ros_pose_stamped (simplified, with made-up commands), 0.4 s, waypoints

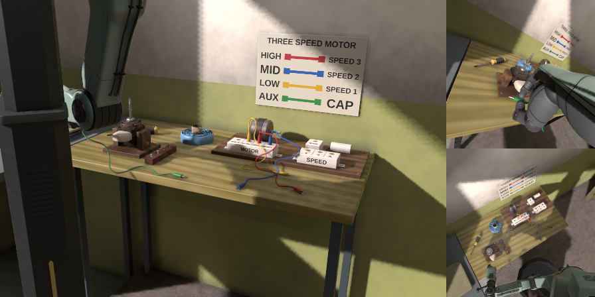R 14 518 919, 14 17 -98, 96 20 17, 0, tips 22 41 128, 26 65 130, 8 52 78, -13 50 69. Base. Camera -87 -927 1330, 36 87 -33, 93 -37 2
pose: {position: {x: 0.0139, y: 0.5183, z: 0.9194}, orientation: {x: 0.622, y: 0.775, z: 0.112, w: 0.001}}
gripper: {position: 0.0000}
thumb: {thumb_x: 0.0223, thumb_y: 0.0408, thumb_z: 0.1279}
index: {index_x: 0.0256, index_y: 0.0650, index_z: 0.1302}
middle: {middle_x: 0.0083, middle_y: 0.0524, middle_z: 0.0775}
ring: {ring_x: -0.0133, ring_y: 0.0496, ring_z: 0.0695}
base: {forward: 0.0000, left: 0.0000, turn_left: 0.000}

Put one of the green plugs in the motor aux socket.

pose: {position: {x: 0.0777, y: 0.4720, z: 0.9829}, orientation: {x: 0.539, y: 0.828, z: 0.098, w: 0.116}}
thumb: {thumb_x: 0.0233, thumb_y: 0.0483, thumb_z: 0.1254}
index: {index_x: 0.0260, index_y: 0.0586, index_z: 0.1274}
middle: {middle_x: 0.0083, middle_y: 0.0529, middle_z: 0.0765}
ring: {ring_x: -0.0133, ring_y: 0.0519, ring_z: 0.0676}
